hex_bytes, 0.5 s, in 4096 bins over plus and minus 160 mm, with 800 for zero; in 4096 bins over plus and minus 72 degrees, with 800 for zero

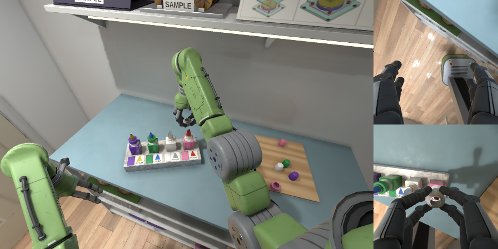R 2 474 493, 0 100 1, 97 0 26, 12, tips 19 -14 146, 18 14 146, -18 14 146, -18 -14 146. L -391 594 217, 0 100 0, 99 0 17, 126, tips 18 74 147, 18 -74 147, -18 -74 147, -18 74 147. Base. Head -10 45. Camera 668, 0 71 71, 100 0 0

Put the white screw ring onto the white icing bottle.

7CB46987080C80566CFFF80080080080080080080D7F77F880D7F180A7FF7FC801800800800000800800800800800800800800800800800800800800800800800
